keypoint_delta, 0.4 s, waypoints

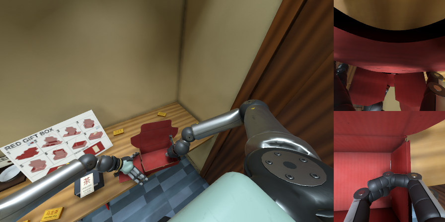R 26 729 399, -20 91 36, 90 3 43, 12, tips 0 7 133, 23 -17 100, 0 36 149, -23 34 146. L -160 728 317, 61 74 28, -42 0 91, 126, tips 0 85 139, 23 -100 131, 0 -88 139, -23 -100 131. Base. Camera 1548, 0 66 75, 100 0 0

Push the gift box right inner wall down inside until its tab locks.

R499501500510501504489500494t500500500i500501502m500493499r500495499 L464463484501499501501499501t500502498i500514509m500504500r500515509 B500500500
